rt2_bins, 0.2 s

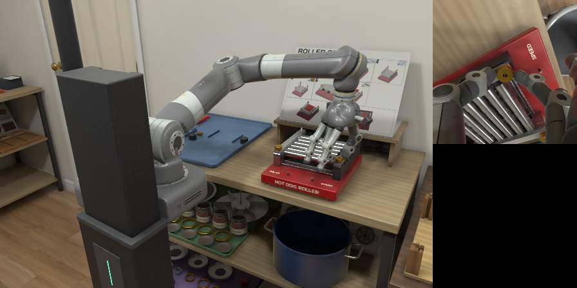R 456 -365 122, 0 0 -100, -89 46 0, 26, tips 0 -26 176, 30 94 176, 0 23 178, -30 95 176. Base. Camera -592 -725 620, 72 58 -39, 61 -79 -5

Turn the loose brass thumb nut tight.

0 127 128 128 128 128 218 207 128 127 128 128 141 121 128 129 128 128 144 119 128 128 128
